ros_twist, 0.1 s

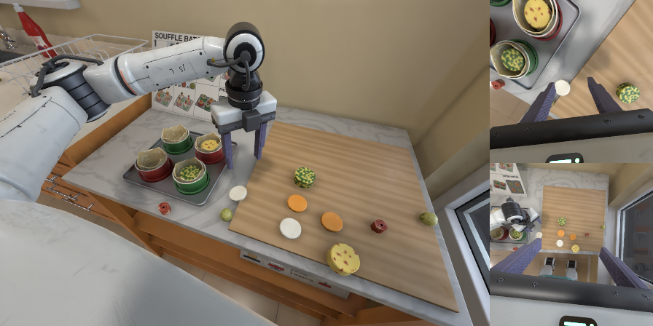R 348 -51 536, 34 0 -94, 0 -100 0, 128. L 449 180 104, -1 0 -100, 77 -64 -1, 71. Head 25 48. Camera 141 33 464, 61 28 -74, 42 -91 0

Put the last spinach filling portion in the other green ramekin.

right_twist: {linear: {x: 0.000, y: 0.000, z: 0.000}, angular: {x: 0.00, y: 0.00, z: 0.00}}
right_gripper: {position: 0.128}
left_twist: {linear: {x: 0.091, y: -0.216, z: -0.003}, angular: {x: 0.00, y: 0.00, z: 0.00}}
left_gripper: {position: 0.071}
head: {pan: 0.00, tilt: 0.00}
